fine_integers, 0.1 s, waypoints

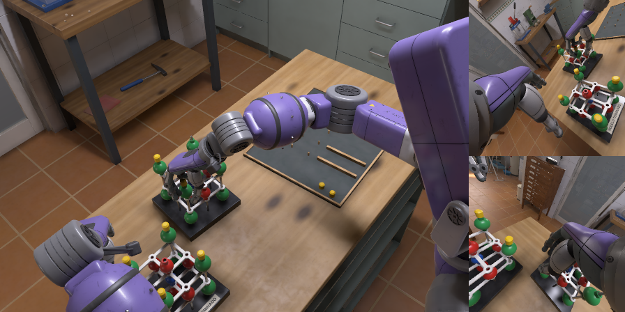R 615 -103 191, 2 23 -97, 100 -4 1, 28, tips 15 25 125, 24 68 125, 6 68 125, -10 41 67. L 645 131 277, 0 0 -100, -62 79 0, 96, tips 15 12 123, 21 -106 124, 4 -106 125, -13 -107 122. Base. Camera 246 419 978, 28 -63 -73, -93 -35 -6
61464,-10274,19060,-21470,-20572,-2634,2816,1464,2497,12473,2403,6805,12492,621,6821,12487,-989,4063,6733,64545,13142,27650,-10246,29697,14,9600,1507,1202,12308,2108,-10567,12423,399,-10620,12530,-1252,-10690,12154,0,0,0

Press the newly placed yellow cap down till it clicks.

61595,-10258,19583,-21493,-20582,-2609,2825,1484,2484,12390,2400,6811,12490,618,6827,12484,-991,4053,6620,64477,13186,27660,-10248,29691,8,9600,1507,1202,12308,2108,-10567,12423,399,-10620,12530,-1252,-10691,12154,-45,21,-2
